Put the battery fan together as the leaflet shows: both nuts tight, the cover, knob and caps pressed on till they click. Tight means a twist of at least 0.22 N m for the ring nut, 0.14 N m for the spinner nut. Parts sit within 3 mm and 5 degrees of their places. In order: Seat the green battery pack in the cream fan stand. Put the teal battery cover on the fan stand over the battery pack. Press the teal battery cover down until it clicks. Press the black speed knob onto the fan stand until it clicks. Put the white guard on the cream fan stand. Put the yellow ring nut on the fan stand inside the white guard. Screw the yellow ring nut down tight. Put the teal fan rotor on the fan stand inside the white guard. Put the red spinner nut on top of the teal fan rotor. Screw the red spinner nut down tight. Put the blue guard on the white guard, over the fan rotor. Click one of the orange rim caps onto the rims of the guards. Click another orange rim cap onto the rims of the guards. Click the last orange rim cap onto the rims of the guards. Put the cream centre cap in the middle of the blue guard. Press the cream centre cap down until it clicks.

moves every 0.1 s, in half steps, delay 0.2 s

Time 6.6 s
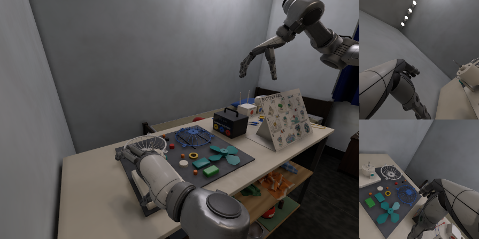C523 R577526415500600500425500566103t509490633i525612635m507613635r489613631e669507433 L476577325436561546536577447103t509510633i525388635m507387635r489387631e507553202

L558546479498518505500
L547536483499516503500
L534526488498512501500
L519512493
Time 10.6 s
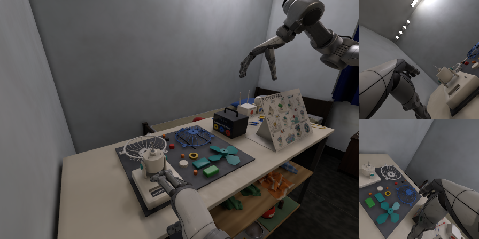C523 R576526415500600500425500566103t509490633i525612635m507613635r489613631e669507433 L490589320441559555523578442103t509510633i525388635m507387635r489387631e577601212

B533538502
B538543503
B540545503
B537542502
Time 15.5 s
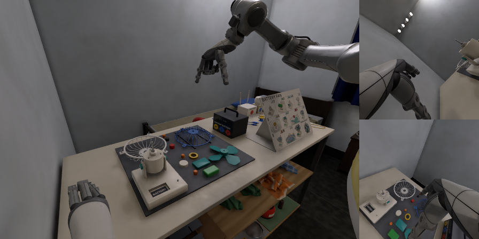C523 R526528399489597477430509571073t509490633i517612634m506547580r489543571e624507427 L445589313440559555524578442103t509510633i525388635m507387635r489387631e533601206

R484488431433530513500e516502498
R484482431423536510500e518502498
R485472433415542507500e520504497
R482462438407546501500e518504498
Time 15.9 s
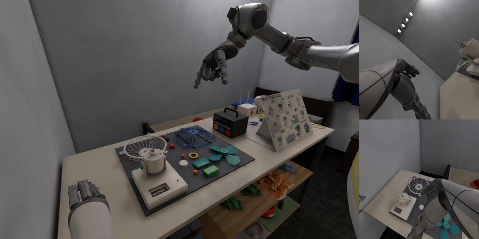C523 R523527384472578443442534574073t509490633i517612634m506547580r489543571e627508427 L445589313440559555524578442103t509510633i525388635m507387635r489387631e533601206

R482456449399550495500e520502497
R478448461392554489500e520502497
R477444476387556485500e520502495 Le494502502
R473444495380558479500e518504496 Le496504501
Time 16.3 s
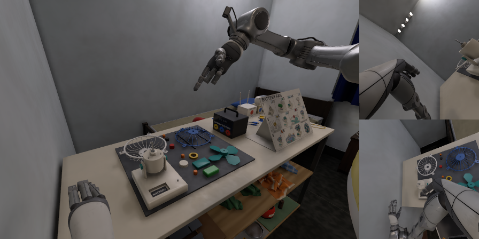C523 R518518371448530420465578552073t509490633i517612634m506547580r489543571e631508426 L445589313440559555524578442103t509510633i525388635m507387635r489387631e533601206

R470446513374560472500e518504496
R468454530368560468500e516504497
R466464548365560465500e512504498
R465476563360560464500e510504499
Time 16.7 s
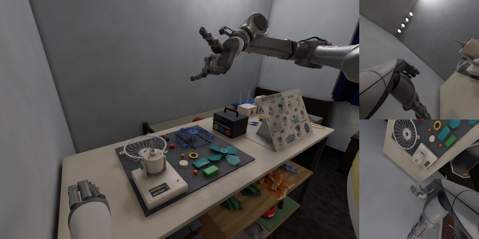C523 R509503371414477455490595470073t509490633i517612634m506547580r489543571e636507425 L445589313440559555524578442103t509510633i525388635m507387635r489387631e533601206

R464488572354560465500e504504501
R462504579352560465500
R462520584351562468500
R464538578356562470500
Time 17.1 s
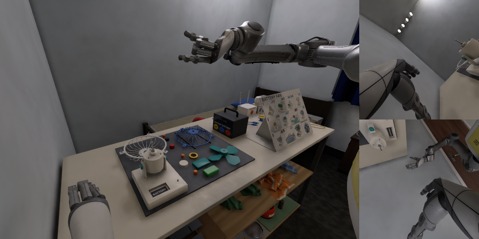C523 R501499388402492520479526406073t509490633i517612634m506547580r489543571e636506424 L445589313440559555524578442103t509510633i525388635m507387635r489387631e533601206

R467552569365564473500
R473566556378566473500e461498510
R480576541393564474500e457490509
R491584529408564473500e455492510
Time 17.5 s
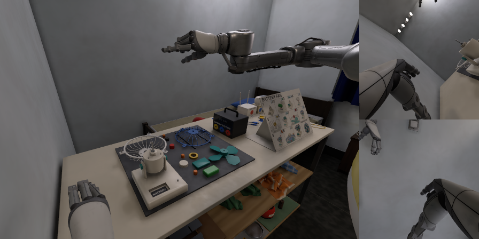C523 R494511406423549541437449442073t509490633i517612634m506547580r489543571e630506426 L445589313440559555524578442103t509510633i525388635m507387635r489387631e533601206

R504588522420564471500e451486505
R515588514432564469500e454488508
R527588505443562469500e455484503
R534582501453558470500e458484502
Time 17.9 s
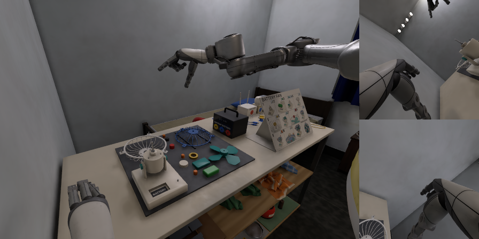C523 R493529412449582526416446507073t509490633i517612634m506547580r489543571e624505427 L445589313440559555524578442103t509510633i525388635m507387635r489387631e533601206

R540570499464556470500e461486503
R544558497473550471500e462482501
R545550497481544475500e468486501
R543542495486538477500e472488499
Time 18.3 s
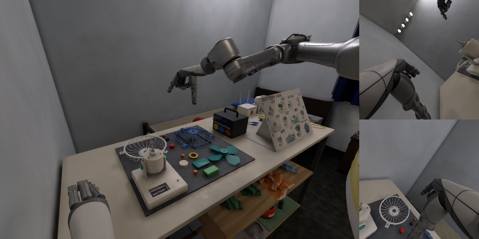C523 R501547412476597509422476558073t509490633i517612634m506547580r489543571e616502428 L445589313440559555524578442103t509510633i525388635m507387635r489387631e533602206

R538530495491532480500e474488499
R530522496494526483500e477492500
R522512496497518486500
R516508497499510492500
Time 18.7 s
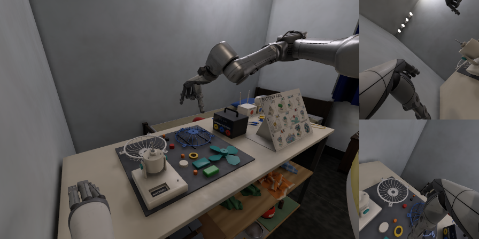C523 R511557411493600501440495580073t509490633i517612634m506547580r489543571e611499428 L445589313440559555524578442103t509510633i525388635m507387635r489387631e533602206

R510504499501506496500
hold
hold
hold
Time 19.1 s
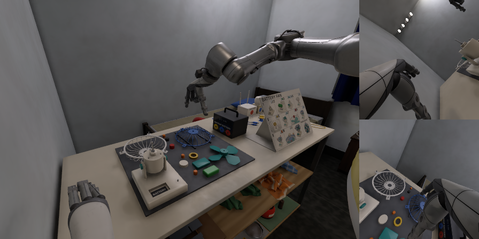C523 R515559411500600500448500585073t509490633i517612634m506547580r489543571e609499428 L445589313440559555524578442103t509510633i525388635m507387635r489387631e533601206

hold
R501496497
R501496496
R501496496
hold
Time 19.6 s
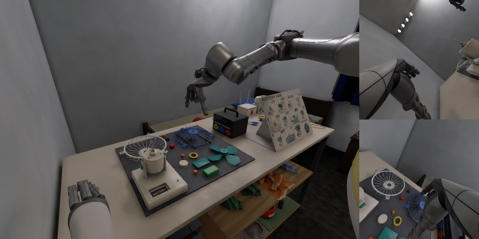C523 R515559411500600500448500585073t509490633i517612634m506547580r489543571e609499428 L445589313440559555524578442103t509510633i525388635m507387635r489387631e533601206

hold
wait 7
R510524486t501505501i500492501
R518554472t501509501i499489501
R523576462t502511501i500488501e495550504
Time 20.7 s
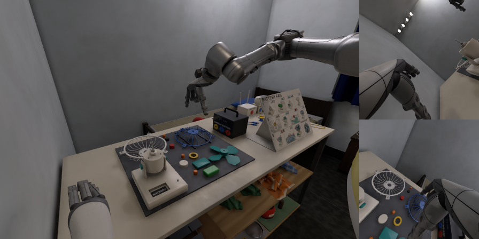C523 R515559411500600500448500585073t509490633i517612634m506547580r489543571e609499428 L445589313440559555524578442103t509510633i525388635m507387635r489387631e533601206

R525588455t502510500i500490500e492556501 Le496502501
R528594452t502509500i500489500e491568499
R528594452t502509500i500489500e492574496
R528594454t502510500i500495500e494574494
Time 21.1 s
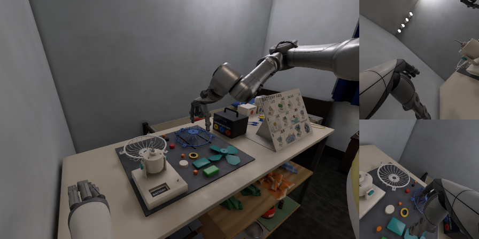C523 R520577403500600500448500585051t511504634i517595635m506547580r489543571e608508428 L445589313440559555524578442103t509510633i525388635m507387635r489387631e533601206

R528594454t502509500i500495500e495574491
R528594454t500503500i500493500m500500499e493576487
R527588457t501521496i502474495m500500497r500501498e495572485
R522568465t500499500i499500500m500499500r500501500e498554488
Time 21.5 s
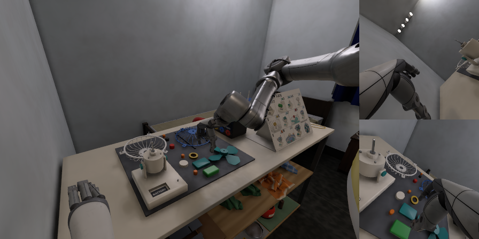C523 R525597393500600500448500585035t513515634i517586635m506547580r489543571e606524426 L445589313440559555524578442103t509510633i525388635m507387635r489387631e533601206

R515544476t499498500i499506501m500500501r500500501
R506522487t499492501i499513502
R502506495498500501500
hold
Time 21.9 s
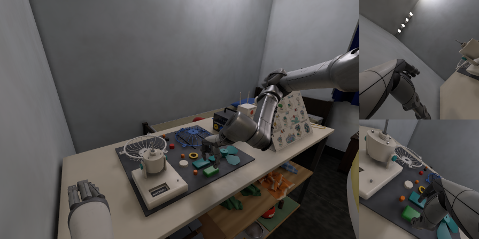C523 R529611387500600500448500585031t513518634i516583636m506547580r489544571e605537423 L445589313440559555524578442103t509510633i525388635m507387635r489387631e533601206

hold
hold
Rt500504500i500497500
Rt501512499i501489499m500500498r500500498
Rt500503500i500497500m501500500r500500499
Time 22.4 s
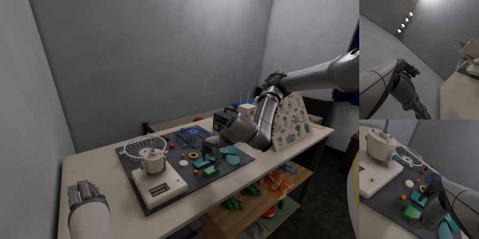C523 R529611387500600499448500585032t513517634i516585636m506547580r489543572e605537423 L445589313440559555524578442103t509510633i525388635m507387635r489387631e533601206

Rt499497500i499502500m500500501r500500501
Ri499505500r500500501
hold
hold
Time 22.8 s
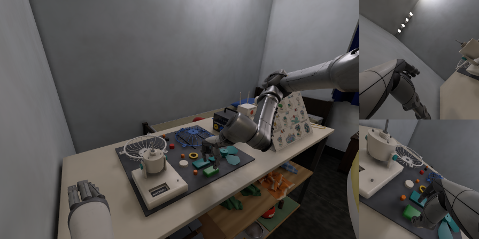C523 R529611387500600499448500585027t514521634i516581636m507547580r489543571e605537423 L445589313440559555524578442103t509510633i525388635m507387635r489387631e533601206

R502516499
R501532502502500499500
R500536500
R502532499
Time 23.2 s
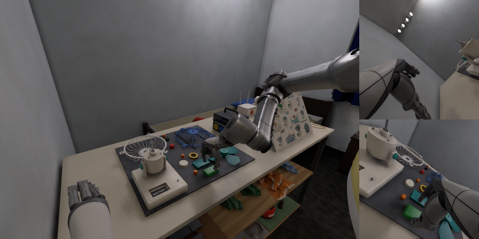C523 R529614387500600500448500585030t513519634i516583635m507547580r489543571e605539423 L445589313440559555524578442103t509510633i525388635m507387635r489387631e533601206

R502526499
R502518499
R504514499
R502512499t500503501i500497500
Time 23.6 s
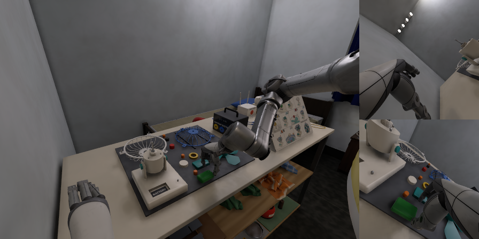C523 R529619387500600500448500585030t513519633i516583635m507547580r489543571e606542422 L445589313440559555524578442103t509510633i525388635m507387635r489387631e533601206

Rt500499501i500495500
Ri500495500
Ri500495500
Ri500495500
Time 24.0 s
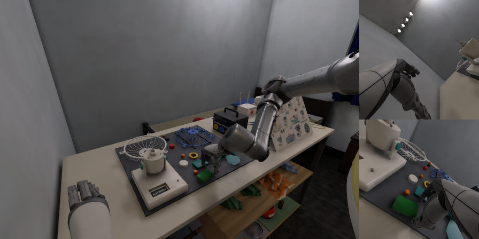C523 R529621387500600500448500585028t513519634i516579635m507547580r489543571e606543421 L445589313440559555524578442103t509510633i525388635m507387635r489387631e533601206

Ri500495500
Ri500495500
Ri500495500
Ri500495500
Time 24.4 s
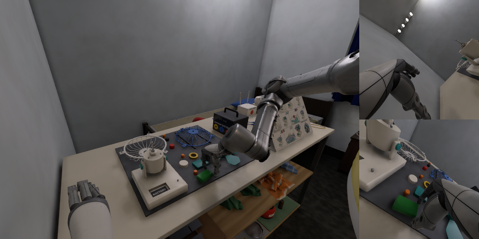C523 R529620387500600500448500585026t513518634i517574635m507547580r489543571e606543421 L445589313440559555524578442103t509510633i525388635m507387635r489387631e533601206

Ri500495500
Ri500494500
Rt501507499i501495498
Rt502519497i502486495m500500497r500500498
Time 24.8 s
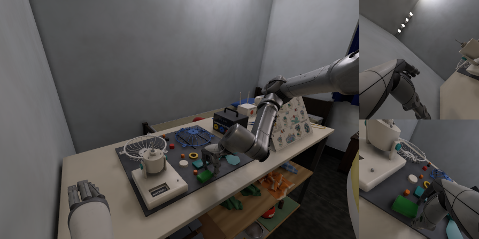C523 R529620387500600500448500585024t513517634i517569636m507547580r489543571e606543421 L445589313440559555524578442103t509510633i525388635m507387635r489387631e533601206

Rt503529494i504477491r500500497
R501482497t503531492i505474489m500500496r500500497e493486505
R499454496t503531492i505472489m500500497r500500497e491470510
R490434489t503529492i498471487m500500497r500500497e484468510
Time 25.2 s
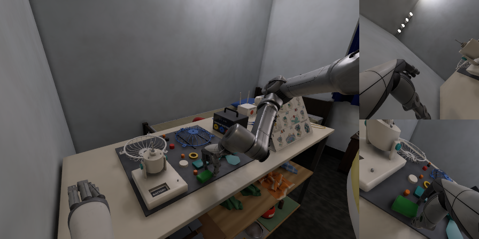C523 R529620387500600500448500585020t514521634i519567635m507547578r489544569e606543421 L445589313440559555524578442103t509510633i525388635m507387635r489387631e533601206

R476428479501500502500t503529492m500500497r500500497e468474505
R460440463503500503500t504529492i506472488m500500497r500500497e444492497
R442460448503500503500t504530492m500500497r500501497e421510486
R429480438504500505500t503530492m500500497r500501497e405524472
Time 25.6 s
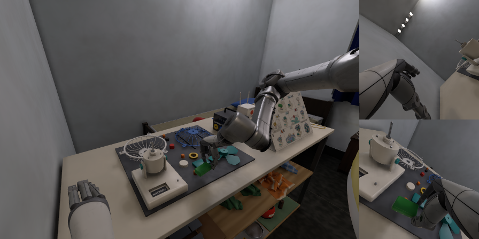C523 R526607384499600501448499585020t514521634i516568635m507548574r489544565e602538423 L445589313440559555524578442103t509510633i525388635m507387635r489387631e533601206

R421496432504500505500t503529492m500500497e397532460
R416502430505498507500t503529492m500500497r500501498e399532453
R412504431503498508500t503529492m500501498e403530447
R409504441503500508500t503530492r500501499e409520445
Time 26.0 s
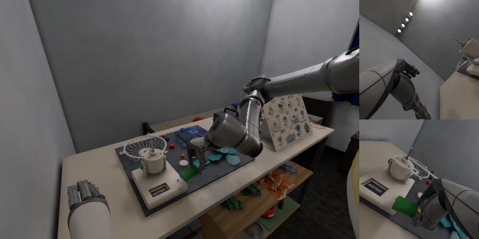C523 R510604371496600503448495585020t514521634i516568635m507548570r489545562e583542417 L445589313440559554524578442103t509510633i525388635m507387635r489387631e533601206

R407504452505500507500t503530492m500501499r500501499e417514444
R406504463505500507500t503529492e427506449
R413504471502500506500t503529492e440502455
R435508483502498506500t503529492e460504465
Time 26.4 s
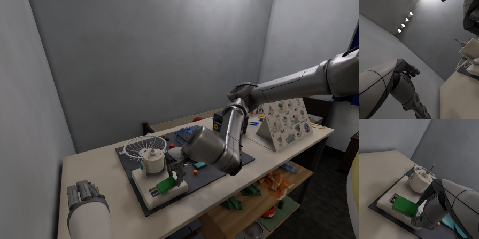C523 R489605359492599506448490585021t514521634i516568635m507549568r489546560e563547405 L445589313440559555524578442103t509510633i525388635m507387635r489387631e533601206

R463516492t503529492i505471488e480506479
R487518498t503529492
R498510501499500503500t503529492
Rt503529492
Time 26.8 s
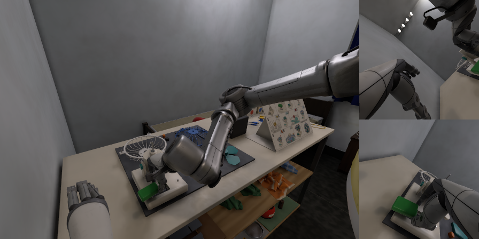C523 R477609356490599508448488584021t514521634i519568636m507549568r489546560e553547397 L445589312440559555524578442103t509510633i525388635m507387635r489387631e533601206

Rt503529492
Rt504529492
Rt504529492i500471487
hold
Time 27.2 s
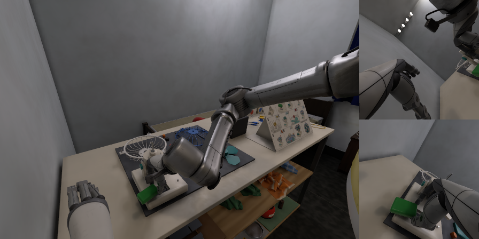C523 R477609356489599507448488584020t514521634i522567636m507549568r489546560e553548397 L445589313440559555524578442103t509510633i525388635m507387635r489387631e533601206

R505498502i502472488
hold
hold
hold
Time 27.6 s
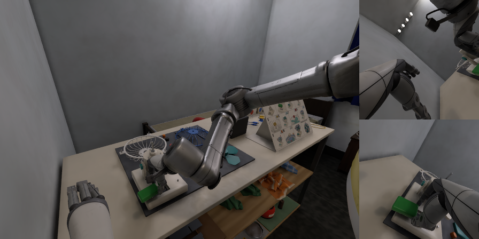C523 R477609356489599507448488584021t514521634i516568635m507549567r489546560e553548397 L445589313440559555524578442103t509510633i525388635m507387635r489387631e533601206

R499500504498502501500
R496502508496504501500
R498506505
R503508501
R508506497
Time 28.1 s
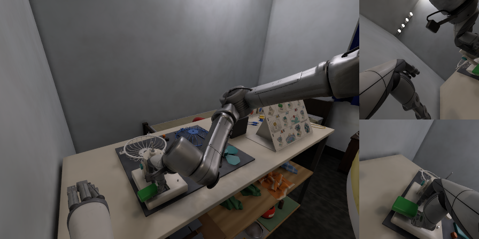C523 R476610357489599506449489585021t514521634i516568635m507549567r489546560e554549397 L445589313440559555524578442103t509510633i525388635m507387635r489387631e533601206

R511502496499500498500t504530492
R506502500495500491500
R501504502491500486500t504529492
R497506503491500486500t504529492
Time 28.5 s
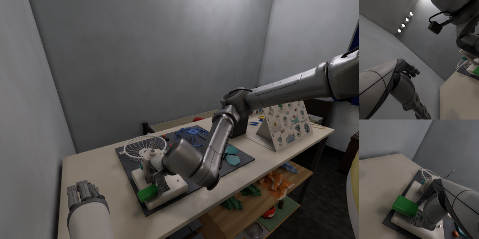C523 R477612357490599505449490586021t514521634i516568635m507549567r489546560e554550397 L445589313440559555524578442103t509510633i525388635m507387635r489387631e533601206

R497508503492500488500t504529492
R496508501495500491500t504529492
R498506501t504530492
Rt504530492
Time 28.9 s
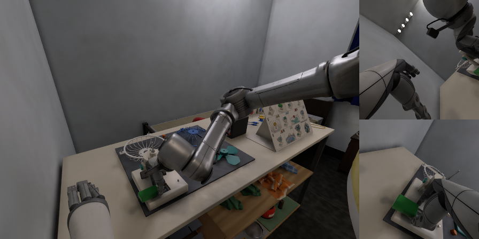C523 R477613357500600499449501586021t514521634i516568635m507549567r489546560e553549397 L445589313440559555524578442103t509510633i525388635m507387635r489387631e533601206

Rt504530492
Rt504530492
Rt504530492
Rt503523495i504479492
R500500500t501508499i501493498
R500498500t500499500i499500500e496492501
